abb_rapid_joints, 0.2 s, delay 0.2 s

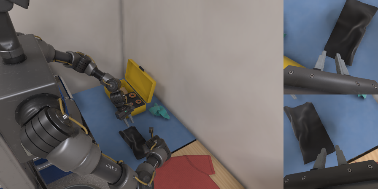R joints 31 21 -51 71 -45 -27 13, 534 -104 56, 27 45 -85, 96 -22 18, 28. L joints 50 26 -89 78 -39 -24 46, 514 121 59, 21 -32 -92, -96 -25 -14, 28. Torso joints 930. Base. Camera 88 -672 1072, 41 64 -65, 85 -52 3
T_ROB_R: MoveAbsJ [30.7,21.3,-51.1,70.7,-44.6,-27.4,13.2], vmax, fine, tool0;
T_ROB_R: g_MoveTo 27.8;
T_ROB_L: MoveAbsJ [50.0,26.1,-89.3,77.9,-39.0,-23.6,46.2], vmax, fine, tool0;
T_ROB_L: g_MoveTo 28.4;
Set_torso [930.5];
Set_base [0.0,0.0,0.0];

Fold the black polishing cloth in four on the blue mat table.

T_ROB_R: MoveAbsJ [31.5,20.9,-50.9,74.9,-50.3,-31.1,18.2], vmax, fine, tool0;
T_ROB_R: g_MoveTo 30.8;
T_ROB_L: MoveAbsJ [46.7,32.0,-82.9,85.2,-39.5,-23.0,58.3], vmax, fine, tool0;
T_ROB_L: g_MoveTo 31.4;
